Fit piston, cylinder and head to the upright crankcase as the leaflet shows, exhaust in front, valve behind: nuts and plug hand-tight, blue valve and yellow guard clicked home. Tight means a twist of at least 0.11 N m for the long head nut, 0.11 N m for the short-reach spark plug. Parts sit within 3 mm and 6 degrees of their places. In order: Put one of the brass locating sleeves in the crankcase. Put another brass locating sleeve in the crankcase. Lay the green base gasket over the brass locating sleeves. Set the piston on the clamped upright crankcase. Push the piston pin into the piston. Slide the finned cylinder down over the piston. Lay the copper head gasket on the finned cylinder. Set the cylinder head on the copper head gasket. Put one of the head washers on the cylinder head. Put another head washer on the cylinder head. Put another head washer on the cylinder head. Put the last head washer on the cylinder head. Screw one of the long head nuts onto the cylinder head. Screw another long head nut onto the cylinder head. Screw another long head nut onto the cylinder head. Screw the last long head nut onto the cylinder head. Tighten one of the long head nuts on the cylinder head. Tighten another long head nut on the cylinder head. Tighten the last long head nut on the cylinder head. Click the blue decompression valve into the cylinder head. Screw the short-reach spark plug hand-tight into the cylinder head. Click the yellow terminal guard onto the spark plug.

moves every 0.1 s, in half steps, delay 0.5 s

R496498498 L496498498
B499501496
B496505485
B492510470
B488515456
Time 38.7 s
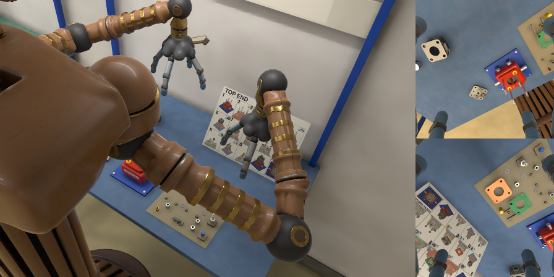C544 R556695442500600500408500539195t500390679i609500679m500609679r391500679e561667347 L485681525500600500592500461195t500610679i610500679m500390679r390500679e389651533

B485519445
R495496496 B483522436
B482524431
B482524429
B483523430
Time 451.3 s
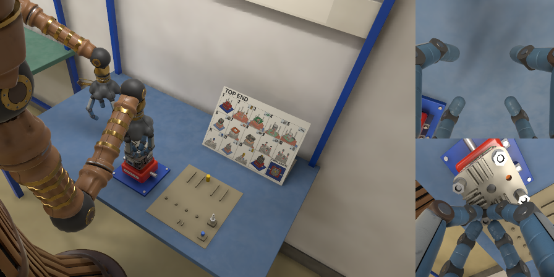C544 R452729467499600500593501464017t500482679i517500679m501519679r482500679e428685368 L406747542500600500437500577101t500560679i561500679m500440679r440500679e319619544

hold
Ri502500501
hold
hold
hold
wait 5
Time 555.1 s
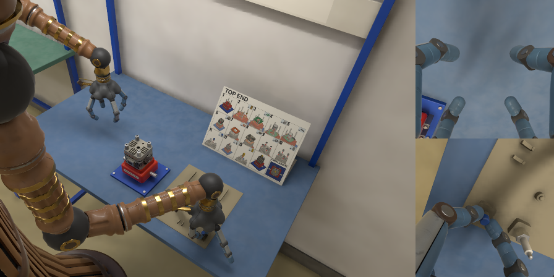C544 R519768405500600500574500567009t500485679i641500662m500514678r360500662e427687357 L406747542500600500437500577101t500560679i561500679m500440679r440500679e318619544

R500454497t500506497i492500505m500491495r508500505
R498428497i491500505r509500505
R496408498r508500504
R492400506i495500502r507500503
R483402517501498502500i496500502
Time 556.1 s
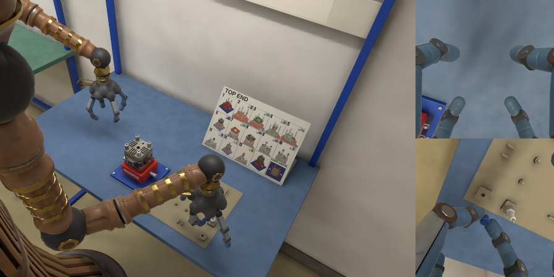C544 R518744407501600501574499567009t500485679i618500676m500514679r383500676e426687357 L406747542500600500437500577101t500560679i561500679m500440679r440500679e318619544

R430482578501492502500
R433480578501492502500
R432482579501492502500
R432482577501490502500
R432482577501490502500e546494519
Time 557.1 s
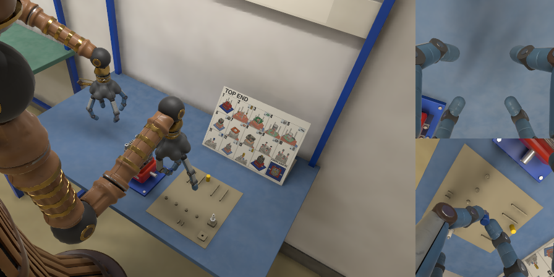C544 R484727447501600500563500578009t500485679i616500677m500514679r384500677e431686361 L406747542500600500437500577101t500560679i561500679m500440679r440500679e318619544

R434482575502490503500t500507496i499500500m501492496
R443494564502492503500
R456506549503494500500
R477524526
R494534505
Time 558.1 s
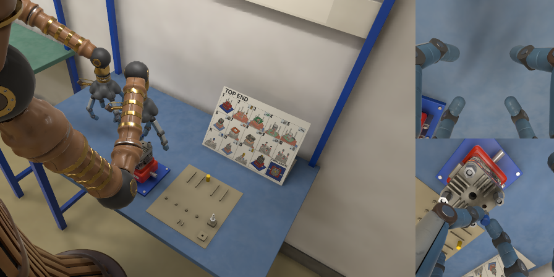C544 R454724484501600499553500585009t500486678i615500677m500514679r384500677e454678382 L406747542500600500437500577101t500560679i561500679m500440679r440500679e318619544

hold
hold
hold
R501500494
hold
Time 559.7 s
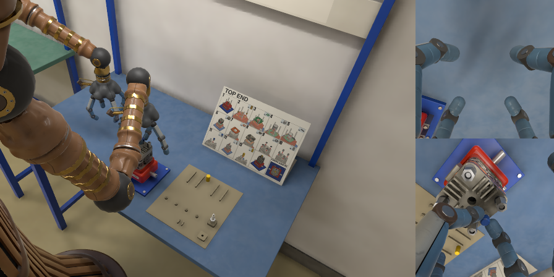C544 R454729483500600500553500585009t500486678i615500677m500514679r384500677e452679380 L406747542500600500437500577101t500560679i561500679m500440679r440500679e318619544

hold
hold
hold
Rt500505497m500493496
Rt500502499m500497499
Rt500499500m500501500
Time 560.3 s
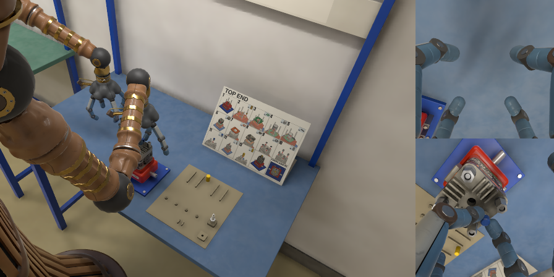C544 R454729483500600500553500585009t500486678i615500677m500514679r384500677e452679380 L406747542500600500437500577101t500560679i561500679m500440679r440500679e318619544

Rt500499500
Rt500498500m500502500
Rt500498500m500502500
Rt500497500m500503500
Ri502500499m500503500r498500499
Ri515500492r485500492
Rt500499500i517500491r479500489
Ri517500490r480500488
R499490496i516500489r485500489
R499480496i514500490r495500495
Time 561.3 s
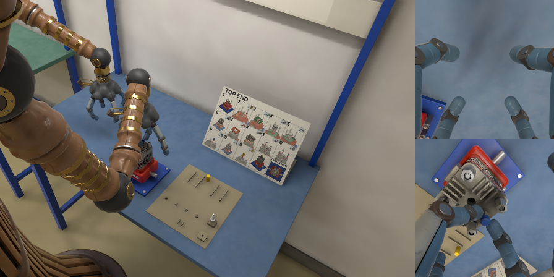C544 R454729483500600500553500585015t500482679i615500677m500517679r384500677e452679380 L406747542500600500437500577101t500560679i561500679m500440679r440500679e318619544

R499476496i510500492
R499478496
R500486497i502500498
Ri504500497r494500495
hold
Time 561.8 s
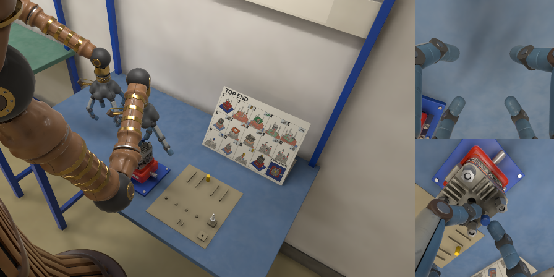C544 R454729483500600500553500585019t500481679i636500666m500520679r363500665e452679380 L406747542500600500437500577101t500560679i561500679m500440679r440500679e318619544

Rt500501500i502500498m500498499r490500492
Rt500504500m500494499
Rm500494500
Rt500505500
Rt500505500m500495500
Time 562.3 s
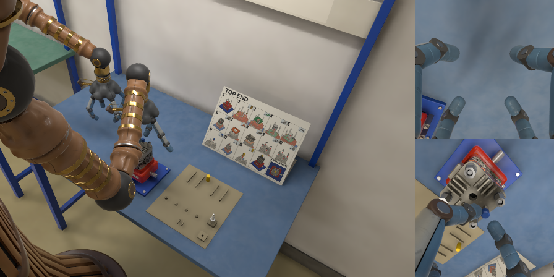C544 R454724483500600500553500585019t500481679i643500660m500520679r364500666e453679381 L406747542500600500437500577101t500560679i561500679m500440679r440500679e318619544

Rm500494499
Rt500505500
Rt500505500m500495500
Rt500505500m500496500
Rt500502499m500497499
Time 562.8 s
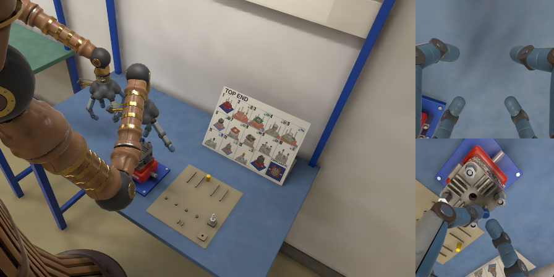C544 R454725483500600500553500585010t500485679i646500657m500514679r356500660e453678381 L406747542500600500437500577101t500560679i561500679m500440679r440500679e318619544

Rt500506497i494500505m500491495r501500501
Rt500507497i493500506m500490495r505500505
Rt500507497i492500506r508500506
Ri492500506r508500506
R498502497t500505497i492500506m500492496r508500506
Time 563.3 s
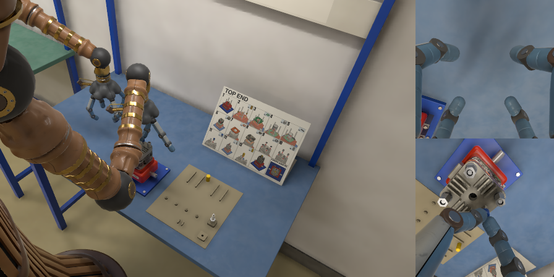C544 R454725483500600500553500585000t500491679i646500658m500509680r356500659e453678381 L406747542500600500437500577101t500560679i561500679m500440679r440500679e318619544

R498504497i492500505r507500505
R499506496t500506496i492500505m500490494
R500508497i493500504
R500510497i493500504m500491495r503500502
R499510496r504500502
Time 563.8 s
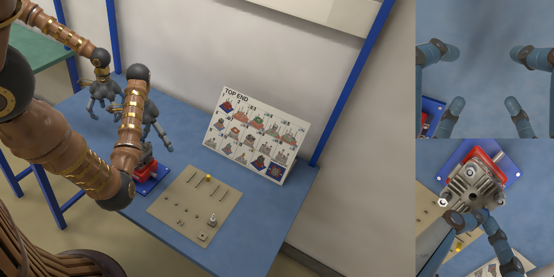C544 R454725483500600500553500585000t500492679i638500664m500508680r363500665e453678381 L406747542500600500437500577101t500560679i561500679m500440679r440500679e318619544

R499512496i496500502
R499514496r503500502
R498514497i498500501r504500502
R498512497
Rr502500501
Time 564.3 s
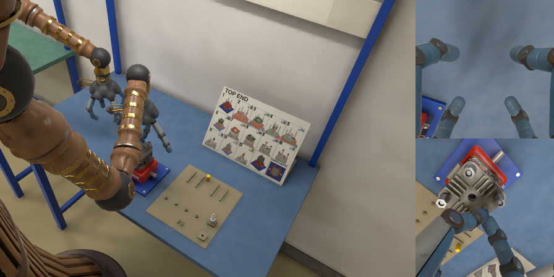C544 R454725483500600500553500585000t500492679i626500672m500507679r370500670e453678381 L406747542500600500437500577101t500560679i561500679m500440679r440500679e318619544

Rr502500501
hold
hold
R498502494
R498492494t500507497
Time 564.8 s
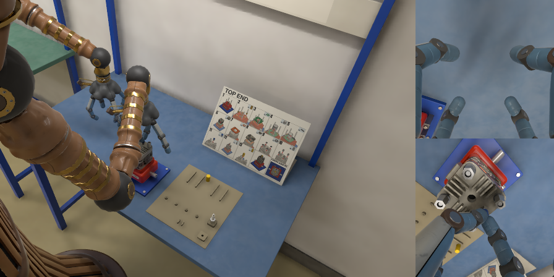C544 R454727484500600501553499585000t500492679i622500674m500507679r377500674e452679381 L406747542500600500437500577101t500560679i561500679m500440679r440500679e319619544

R499488496t500502498i506500497m500496497r494500496
R499484496t500494499i515500491m500506498r484500490
Rt500486501i516500490m500513499r484500490
Rt500489500i516500489r484500489
Ri512500490m500510502r488500491
Ri508500493
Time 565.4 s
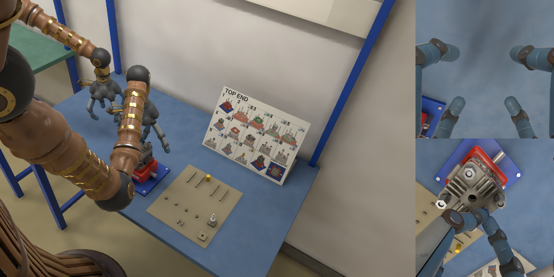C544 R454726483500600500553500585000t500492679i621500674m500507679r379500675e452679381 L406747542500600500437500577101t500560679i561500679m500440679r440500679e318619544

R500496497
R500482497
R500472497
R499478498r498500498
hold
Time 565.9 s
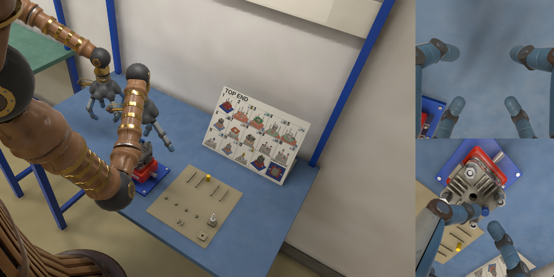C544 R454724483500600500553500585019t500480679i642500661m500519678r358500661e453679381 L406746542500600500437500577101t500560679i561500679m500440679r440500679e318619544

R499498496
hold
Rt500499500m500501500
Rt500487505i496500504m500513504r502500502
Rt500458509i484500512m500542508r514500510
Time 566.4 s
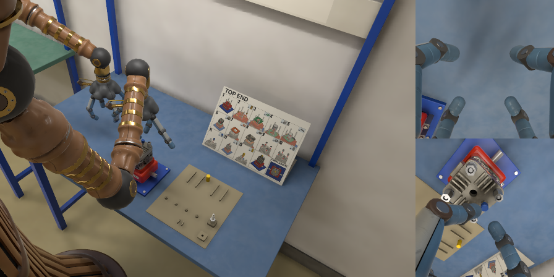C544 R454720483500600500553500585021t500480679i646500658m500521679r356500659e454678382 L406747542500600500437500577101t500560679i561500679m500440679r440500679e318619544

Rt500440506i472500518m500570504r526500516
Rt500432497i469500517m500574496r530500516
Rt500450492m500552492
Rt500470492
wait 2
Rt500500499
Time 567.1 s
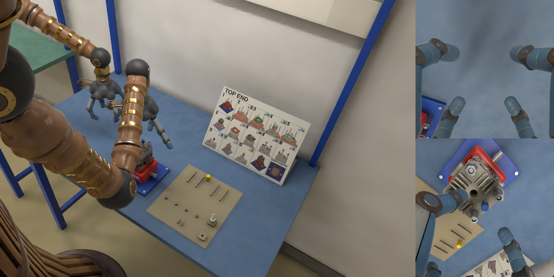C544 R454720483500600500553500585097t500441687i631500668m500557687r369500670e454678382 L406747542500600500437500577101t500560679i561500679m500440679r440500679e318619544

R502498496t500501500
R512488486500492500500
R527480473500484500500t500504500i496500500m500498499r503500500
R549494455500470500500t500510500i490500500m500492499r509500500
R570514437500458500500t500512500i487500500m500489500r512500500
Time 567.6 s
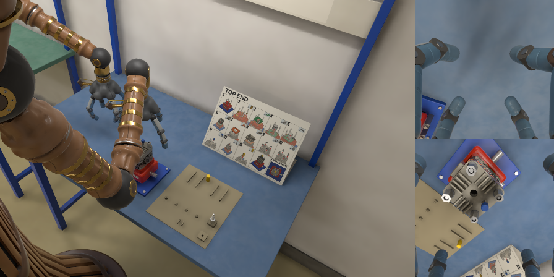C544 R454720483500600500553500585195t500389679i611500678m500609679r390500679e454678382 L406747542500600500437500577101t500560679i561500679m500440679r440500679e318619544

R580524430500454500500t500510500i488500500m500488500r511500500e496512446
R579524428500452500500t500507500i488500500m500488500r511500500e495510452
R578526431499452498500t500505500i488500500m500488500r511500500
R578526431499454498500t500505500i488500500m500488500r511500500
R578524431498454497500t500506500i488500500m500488500r511500500
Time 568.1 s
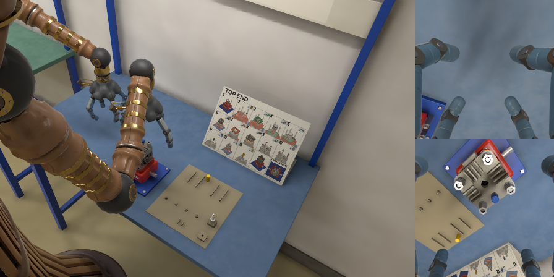C544 R460718478500600500541500591191t500395679i606500679m500606679r394500679e454679378 L406747542500600500437500577101t500560679i561500679m500440679r440500679e318619544

R580524430498452497500t500508500i488500500m500488500r511500500
R580526430499452498500t500508500i488500500m500488500r511500500
R580524430499454498500t500509500i488500500m500488500r511500500
R577524429499454498500t500509500i488500500m500488500r512500500
R579524428499452498500t500509500i488500500m500488500r512500500e516498478
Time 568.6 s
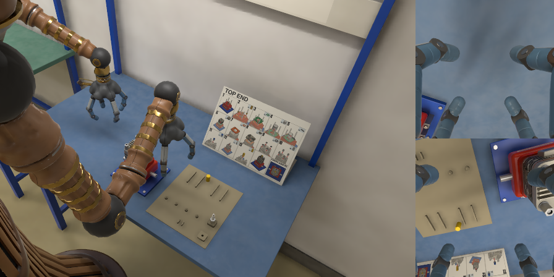C544 R482725460499600501496499600159t500408679i586500679m500587679r412500679e448683364 L406746542500600500437500577101t500560679i561500679m500440679r440500679e318619544

R580524430498452497500t500509500i488500500m500488500r512500500e524496475
R580524430498454497500t500510500i488500500m500488500r512500500
R575528433499454498500t500511500i488500500m500488500r512500500
R569534438500458500500t500512500i488500500m500488500r513500500
R547544456502472499500t500512500i488500500m500488500r513500500
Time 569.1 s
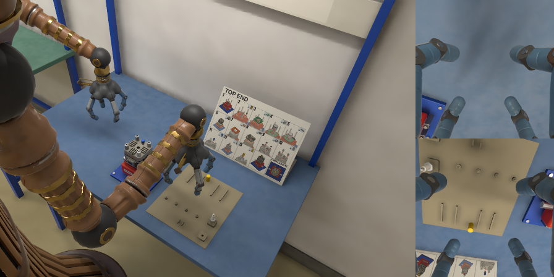C544 R502731443499600501456499590131t500419679i570500679m500571679r427500679e444684358 L406747542500600500437500577101t500560679i561500679m500440679r440500679e318619544

R524554475500486497500t500512500i488500500m500488500r513500500
R507552490500494497500t500512500i488500500m500488500r513500500
R500542497t500512500i488500500m500488500r513500500
R497524500t500512500i488500500m500487500r513500500
R498508497t500512500i488500500m500487500r513500500
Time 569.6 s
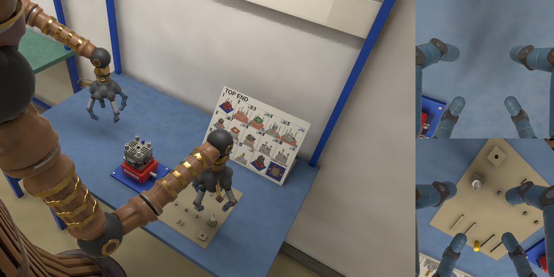C544 R523739425499600500421499561098t500435679i552500679m500553679r445500679e451683351 L406747542500600500437500577101t500560679i561500679m500440679r440500679e318619544

Rt500512500i494500500m500494500r508500500
Rt500512500i494500499m500494499r507500499
Rt500512500i496500500r505500499
Rt500501499i496500498m500495498r505500498
Rt500503498i491500497m500491497r509500497
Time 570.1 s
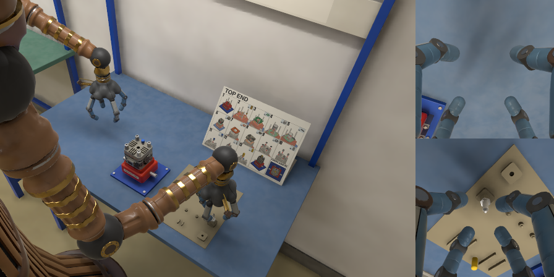C544 R528752420500600501415499553057t500456679i533500679m500533679r466500680e450683351 L406747542500600500437500577101t500560679i561500679m500440679r440500679e318619544

R499504498t500504500i499500500m500499500r500501500
R497522500t500504499i498500499m500499499r502500499
R497538500t500507497i493500496m500494496r507500496
R497542500t500501500i502500501m500502501r498500501
R499534498500500500500t500502500i498500499m500498499r502500499
